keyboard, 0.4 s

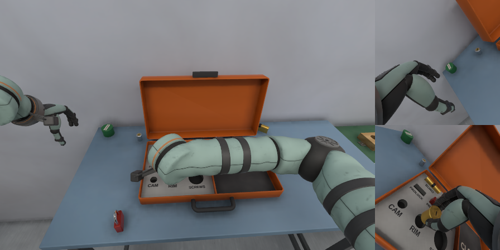R -41 425 311, 0 100 5, -7 -5 100, 22, tips 13 21 105, 18 56 105, 4 56 105. L -329 333 364, 0 100 6, 6 6 -100, 60, tips 13 -3 105, 18 -76 106, 3 -76 106. Base. Camera 493, 1 64 77, 100 -1 0

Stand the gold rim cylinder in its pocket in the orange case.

R> a1 f10 s1 x15 thumb 2 0 0 L> x1
